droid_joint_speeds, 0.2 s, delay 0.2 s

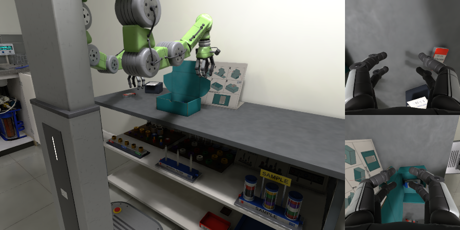R joints -2 0 84 36 122 145 -51, 574 -184 232, 16 0 -99, -98 9 -15, 28, tips 19 -22 146, 18 22 147, -18 22 147, -18 -22 147. L joints 17 13 44 52 124 143 11, 558 342 100, -1 -1 -100, 11 99 -1, 67, tips 19 42 146, 18 -42 146, -18 -41 146, -18 41 146. Torso joints 721. Base. Camera -468 -758 421, 75 57 -34, 61 -79 0

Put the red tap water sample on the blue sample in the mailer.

[0.00, 0.00, 0.00, 0.00, 0.00, 0.00, 0.00, 0.78, 0.000, 0.000, 0.000, 0.000, 0.000, 0.000, 0.000, 0.000, 0.000, 0.000, 0.000, 0.000, 0.31, 0.73, -0.68, -0.42, 0.44, -0.69, 0.02, 0.46, 0.000, 0.000, 0.000, 0.000, 0.000, 0.000, 0.000, 0.000, 0.000, 0.000, 0.000, 0.000, 0.000, 0.000, 0.000, 0.00]
